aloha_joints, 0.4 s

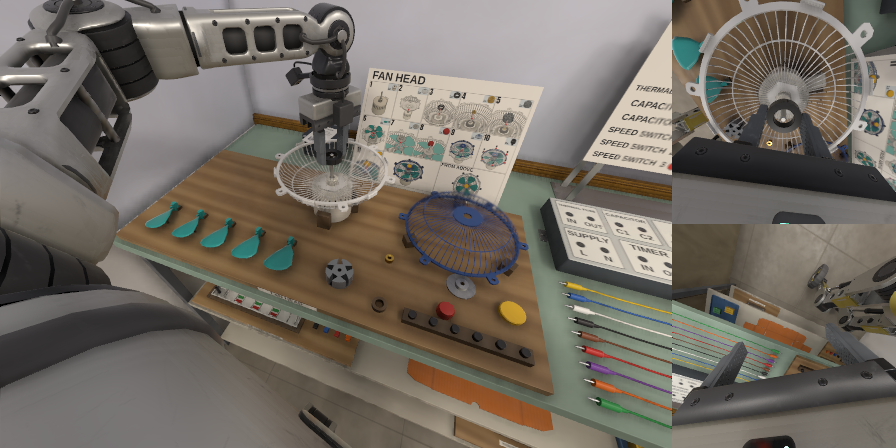R joints 77 110 -50 140 -65 104 -15, 206 -365 258, 0 0 -100, -76 65 0, 110. L joints 104 50 -103 84 -80 89 104, 503 301 189, -1 -1 -100, 95 -30 0, 45. Torso joints 424. Base. Head 32 47. Camera 108 42 477, 58 36 -73, 53 -85 0
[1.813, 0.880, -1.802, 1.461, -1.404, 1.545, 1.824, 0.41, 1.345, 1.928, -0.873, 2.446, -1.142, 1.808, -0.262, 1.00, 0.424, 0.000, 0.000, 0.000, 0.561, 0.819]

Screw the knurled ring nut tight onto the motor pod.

[1.747, 0.885, -1.827, 1.479, -1.445, 1.461, 1.831, 0.32, 1.344, 1.932, -0.878, 2.448, -1.146, 1.803, -0.265, 1.00, 0.425, 0.000, 0.000, 0.000, 0.561, 0.819]
